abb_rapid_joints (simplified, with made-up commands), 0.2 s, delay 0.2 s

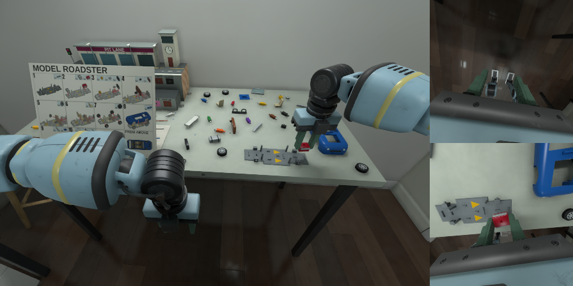R joints 122 32 -97 61 94 -85 26, 654 -278 67, 1 0 -100, 5 -100 0, 31. L joints 118 28 -105 114 -98 77 -96, 427 90 -5, 1 0 -100, -5 -100 0, 57. Torso joints 364. Base. Head 0 42. Camera 213 0 472, 74 0 -67, 0 -100 0
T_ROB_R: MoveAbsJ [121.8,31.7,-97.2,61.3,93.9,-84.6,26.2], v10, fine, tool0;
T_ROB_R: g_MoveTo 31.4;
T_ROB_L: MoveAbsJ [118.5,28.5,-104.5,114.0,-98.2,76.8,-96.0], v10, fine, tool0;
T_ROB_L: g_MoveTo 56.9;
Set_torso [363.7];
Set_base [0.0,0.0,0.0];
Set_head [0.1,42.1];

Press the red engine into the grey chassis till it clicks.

T_ROB_R: MoveAbsJ [119.5,29.8,-97.0,59.0,93.2,-82.9,34.2], v60, fine, tool0;
T_ROB_R: g_MoveTo 1.3;
T_ROB_L: MoveAbsJ [118.5,28.5,-104.6,114.0,-98.2,76.7,-96.4], v10, fine, tool0;
